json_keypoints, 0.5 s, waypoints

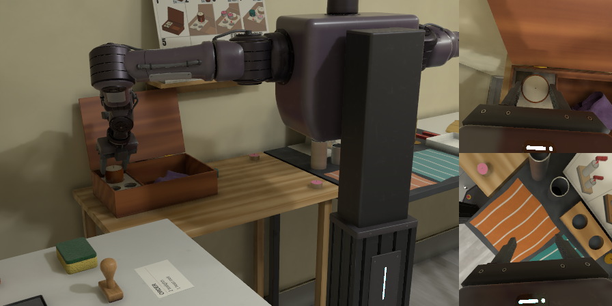R 410 -420 963, 9 19 -98, 90 -43 0, 81. L 543 474 894, 51 8 -86, 17 -99 0, 57. Camera -1015 701 1426, 89 -35 -30, -37 -93 -1
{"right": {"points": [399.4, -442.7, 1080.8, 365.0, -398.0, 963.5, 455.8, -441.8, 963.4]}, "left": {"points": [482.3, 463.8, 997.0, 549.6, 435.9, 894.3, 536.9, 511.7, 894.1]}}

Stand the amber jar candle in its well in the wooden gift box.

{"right": {"points": [399.3, -442.8, 1080.8, 364.9, -397.9, 963.6, 455.7, -441.8, 963.5]}, "left": {"points": [481.5, 463.8, 973.6, 549.9, 430.5, 871.0, 535.4, 517.1, 870.8]}}
